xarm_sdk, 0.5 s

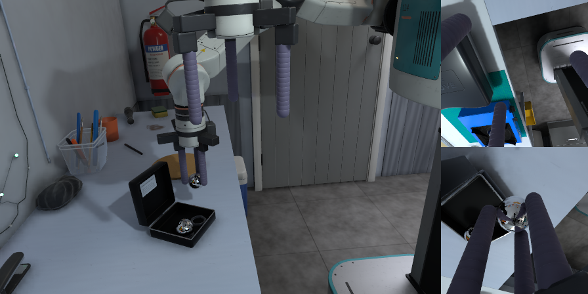R 698 106 91, 1 0 -100, -27 -96 -1, 38. L 609 368 338, 0 0 -100, 0 -100 0, 116. Camera 644 812 465, -1 -92 -39, -100 4 -7
right.set_servo_cartesian([698.3, 106.2, 90.7, -179.7, -0.5, -15.9])
right.set_gripper_position(282)
left.set_servo_cartesian([609.4, 368.2, 338.4, 180.0, 0.1, 0.0])
left.set_gripper_position(850)

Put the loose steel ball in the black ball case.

right.set_servo_cartesian([699.1, 164.8, 85.8, -179.0, -0.9, -15.9])
right.set_gripper_position(203)
left.set_servo_cartesian([609.3, 368.2, 338.6, 180.0, 0.0, 0.0])
